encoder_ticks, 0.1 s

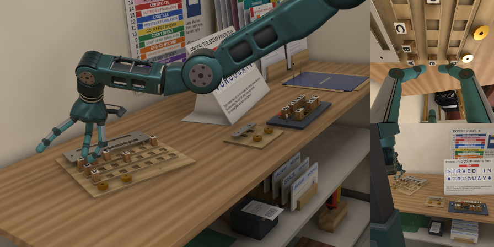R joints -28 54 48 -27 -81 -98, 645 274 71, 10 29 -95, -66 73 15, 91, tips 0 -24 152, 20 12 152, -99 57 134. Torso joints 604. Base. Camera -237 947 519, 59 -74 -34, -80 -60 -8
1734,2659,2591,1736,1126,929,91,0,-24,152,20,12,152,-99,57,134,604,0,0,2048

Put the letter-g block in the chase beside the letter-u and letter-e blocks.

1734,2658,2584,1736,1134,935,91,0,-23,152,21,11,152,-99,57,134,604,0,0,2048
